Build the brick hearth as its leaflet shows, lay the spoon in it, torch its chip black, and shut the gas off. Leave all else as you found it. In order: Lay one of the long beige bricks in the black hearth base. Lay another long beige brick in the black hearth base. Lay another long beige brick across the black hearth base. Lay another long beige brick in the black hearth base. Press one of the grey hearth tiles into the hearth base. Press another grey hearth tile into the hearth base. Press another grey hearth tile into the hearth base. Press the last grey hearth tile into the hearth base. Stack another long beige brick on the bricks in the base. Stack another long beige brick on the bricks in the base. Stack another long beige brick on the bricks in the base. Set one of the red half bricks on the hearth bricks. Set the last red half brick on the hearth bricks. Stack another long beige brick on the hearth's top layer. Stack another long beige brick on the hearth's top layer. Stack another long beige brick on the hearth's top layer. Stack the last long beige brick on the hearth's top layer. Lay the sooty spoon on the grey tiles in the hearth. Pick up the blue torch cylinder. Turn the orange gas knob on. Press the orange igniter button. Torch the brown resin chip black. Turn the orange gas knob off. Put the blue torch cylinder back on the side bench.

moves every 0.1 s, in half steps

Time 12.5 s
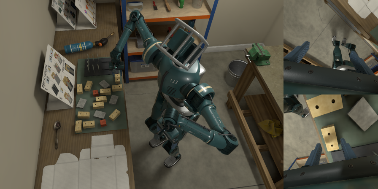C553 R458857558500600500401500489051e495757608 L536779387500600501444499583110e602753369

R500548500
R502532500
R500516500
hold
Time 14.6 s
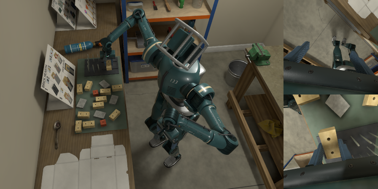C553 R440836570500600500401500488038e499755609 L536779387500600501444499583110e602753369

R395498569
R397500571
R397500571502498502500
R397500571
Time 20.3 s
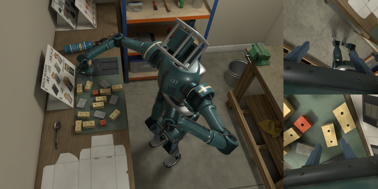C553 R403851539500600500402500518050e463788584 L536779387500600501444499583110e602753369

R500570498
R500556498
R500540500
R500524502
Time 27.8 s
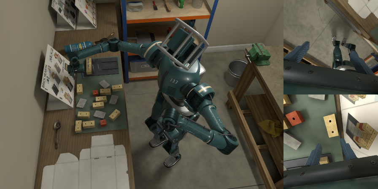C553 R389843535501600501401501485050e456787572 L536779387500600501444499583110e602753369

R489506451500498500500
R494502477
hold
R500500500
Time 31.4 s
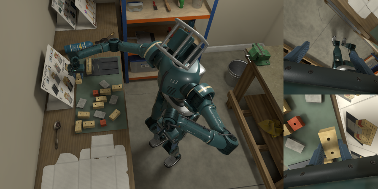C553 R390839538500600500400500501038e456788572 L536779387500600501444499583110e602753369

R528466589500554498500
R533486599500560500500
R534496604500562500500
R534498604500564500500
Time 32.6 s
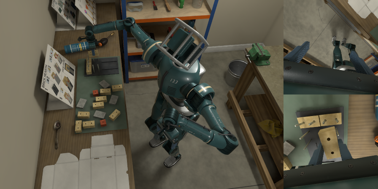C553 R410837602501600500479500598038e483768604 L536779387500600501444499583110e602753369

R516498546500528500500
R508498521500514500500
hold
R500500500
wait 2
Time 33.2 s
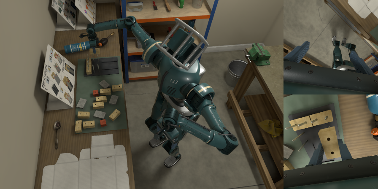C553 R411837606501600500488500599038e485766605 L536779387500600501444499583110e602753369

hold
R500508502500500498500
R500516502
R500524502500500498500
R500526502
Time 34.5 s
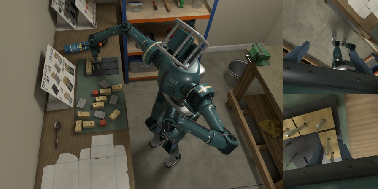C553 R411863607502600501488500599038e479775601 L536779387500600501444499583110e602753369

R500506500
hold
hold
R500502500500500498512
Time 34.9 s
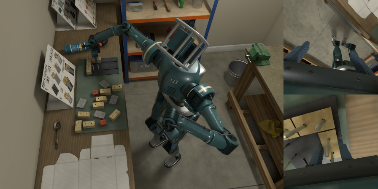C553 R411863607502600501488500599038e478775601 L536779387500600501444499583110e602753369

hold
hold
R500500500
R500496500
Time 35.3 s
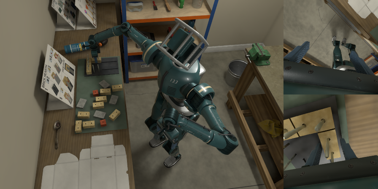C553 R411863607502600501488500599050e478775600 L536779387500600501444499583110e602753369

R500482500
R500460500
R502426500
R504400498
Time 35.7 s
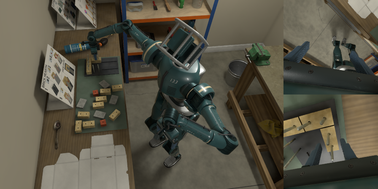C553 R411852607502600501488499599050e480772602 L536779387500600501444499583110e602753369

R505402488
R508426475
R517458445498500500500
R526482418e519484510
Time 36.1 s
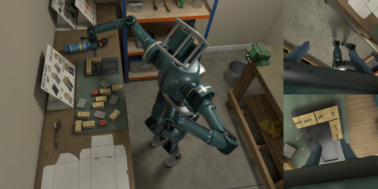C553 R413839601502600500488500599050e486765605 L536779387500600501444499583110e602753369

R534498395500502500500e515490507
R537506381e510500505
R538510375498502502500e498506500
R540512375e488510495
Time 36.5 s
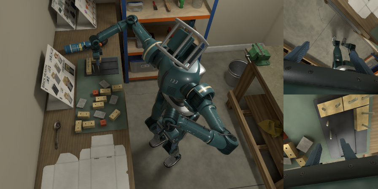C553 R422839574501600501489500599050e488765606 L536779387500600501444499583110e602753369

R540512375498502500500
R540512373500502500500
R540510375
R540510377
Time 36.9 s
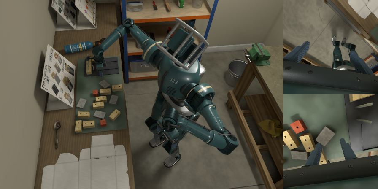C553 R429841551500600501490499600050e482770603 L536779387500600501444499583110e602753369

R537510379498502500500
R535510387
R526506414
R517504443
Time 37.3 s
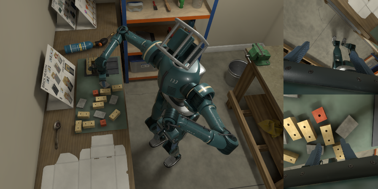C553 R437843527500600501491499600050e472780595 L536779387500600501444499583110e602753369

R509502473
hold
hold
R500512502
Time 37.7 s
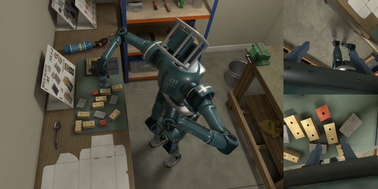C553 R438843524500600500491500600050e470782593 L536779387500600501444499583110e602753369

R500528502
R498554504
R498570504
R500574502
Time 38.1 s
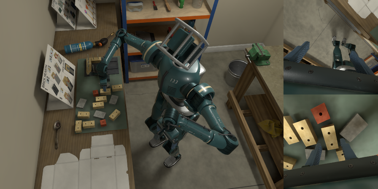C553 R438855525501600500491500600050e470784592 L536779387500600501444499583110e602753369

R500564500
R498548500
R498532500
R500516500
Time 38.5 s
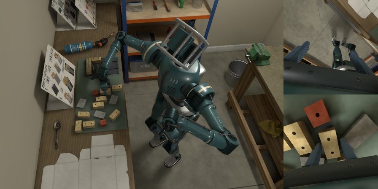C553 R437865525501600500491500600050e469788591 L536779387500600501444499583110e602753369

hold
hold
R500500500500502500478
hold
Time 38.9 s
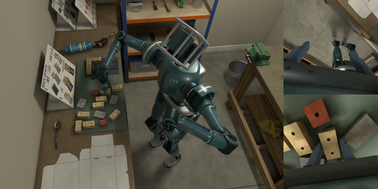C553 R438865525501600500492500600041e469788590 L536779387500600501444499583110e602753369

R500500500500500500500
hold
hold
hold
R500480500
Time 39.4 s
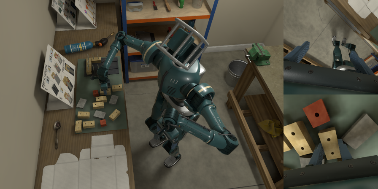C553 R438865525500600500492500600038e469788590 L536779387500600501444499583110e602753369

R500456502
R497420508
R495398516
R484398539
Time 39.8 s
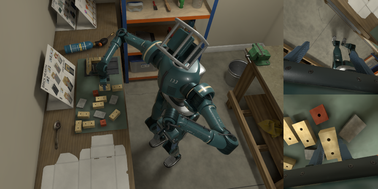C553 R437850527500600500492500600038e471782593 L536779387500600501444499583110e602753369

R472416564
R459444591500498498500
R452468608
R449488618500498500500
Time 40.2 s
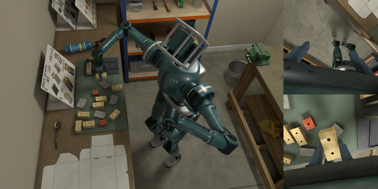C553 R429837544501600500491500600038e478772601 L536779387500600501444499583110e602753369

R446496622502498500500
R446500622502498500500
R449500614502498500500
R462500589
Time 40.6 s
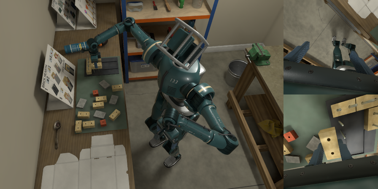C553 R418837569502600500489500599038e483767604 L536779387500600501444499583110e602753369

R475498556500498500500
R488498525
hold
R500500500
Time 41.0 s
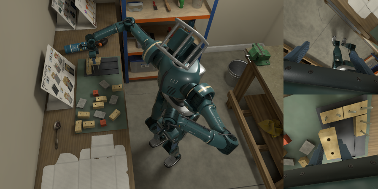C553 R414837577502600500488500599038e483767604 L536779387500600501444499583110e602753369

hold
hold
R502506498500500502500
R502516498
R502522498
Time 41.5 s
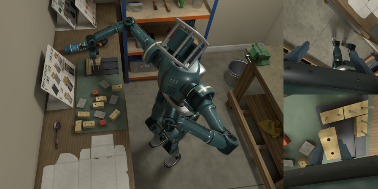C553 R415839577501600500488500599038e483767604 L536779387500600501444499583110e602753369

R500528498
R500540500
R500556500
R500570500
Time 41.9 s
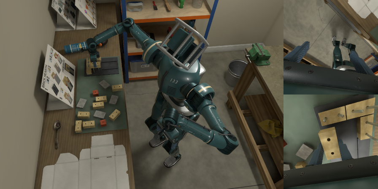C553 R415848577501600500488500599038e482769603 L536779387500600501444499583110e602753369

R500576500
R500564500
R500544500
R500526500
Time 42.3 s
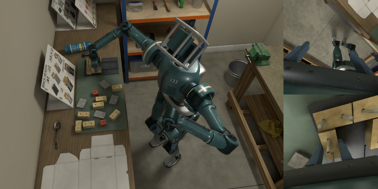C553 R415861577501600500488500599038e479774601 L536779387500600501444499583110e602753369

R500514500
R500506502
hold
hold
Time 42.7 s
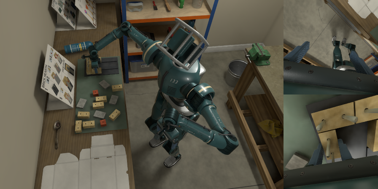C553 R415863577501600500488500599038e478774601 L536779387500600501444499583110e602753369

R500502500500500500512
hold
hold
hold
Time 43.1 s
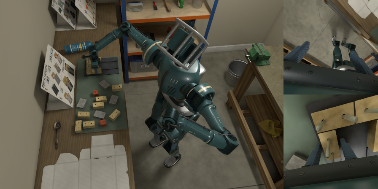C553 R415863577501600500488500599050e478774601 L536779387500600501444499583110e602753369

R500496500
R500484500
R500464500
R502432500
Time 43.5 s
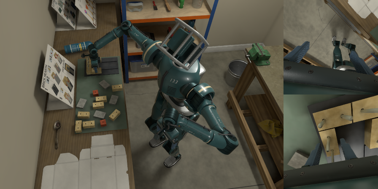C553 R415858577501600500488500599050e479773601 L536779387500600501444499583110e602753369

R502408498
R505408494500496500500e521482516
R509424485500492498510e517490510
R519452466500480498500
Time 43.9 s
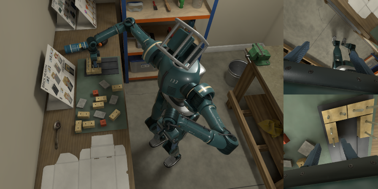C553 R416840574501600500484500599059e483768604 L536779387500600501444499583110e602753369

R533478445500468500519
R546500420500456500500
R553514405500446500517
R555520401500444500500
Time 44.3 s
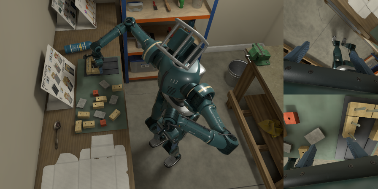C553 R426841557500600500452500588086e484768604 L536779387500600501444499583110e602753369

R553518409500448500508
R541514431500460500500
R526510456500474500500
R512504479
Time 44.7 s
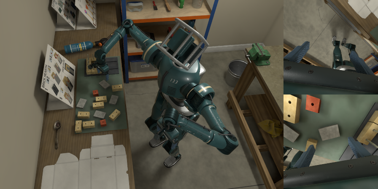C553 R434843545500600501431499572090e480771602 L536779387500600501444499583110e602753369

hold
hold
hold
R500514500
R498532500
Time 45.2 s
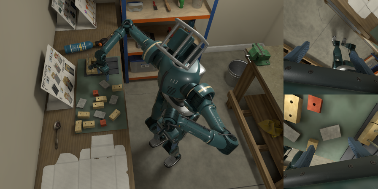C553 R434844544500600500431500573090e480771602 L536779387500600501444499583110e602753369

R498560502500498498500
R498578502
R498582500
R498572500
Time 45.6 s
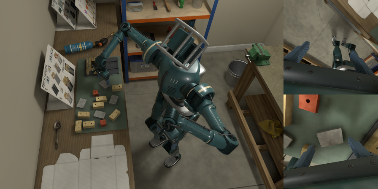C553 R433859544501600500431500572090e477776600 L536779387500600501444499583110e602753369

R500554500
R500536500
R500516500
hold
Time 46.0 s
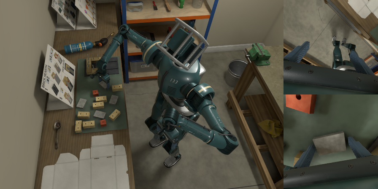C553 R433867544501600500431500572090e475779598 L536779387500600501444499583110e602753369

R500500500
R500500502500500500477
hold
hold
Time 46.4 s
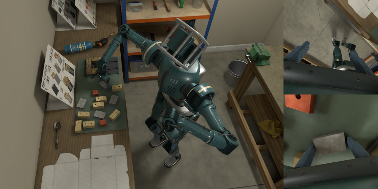C553 R433867545501600500431500572081e475779598 L536779387500600501444499583110e602753369

hold
hold
hold
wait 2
R500484498
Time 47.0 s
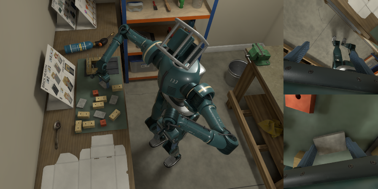C553 R433867545501600500431500572077e475779598 L536779387500600501444499583110e602753369

R500462500
R500430504500502500500
R499408510500504500500
R499404528500512500500
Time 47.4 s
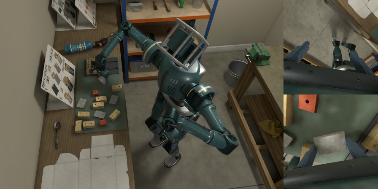C553 R433851546500600500432500573077e478774601 L536779387500600501444499583110e602753369

R499414550500520500500
R497438578500528500500e552452529
R495460596500536498500
R494482612498542498500
